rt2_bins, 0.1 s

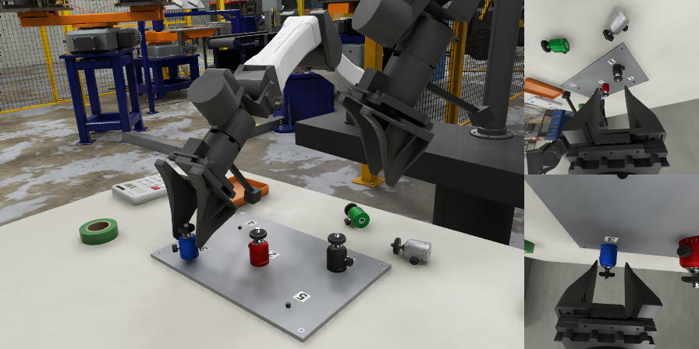R 696 -74 42, 77 17 -62, -21 98 1, 47. L 484 108 133, 45 -21 -87, 41 91 -1, 44. Camera 973 473 354, -57 -75 -34, -78 62 -5

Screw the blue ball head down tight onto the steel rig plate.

0 127 124 130 129 128 165 96 128 128 128 128 128 128 106
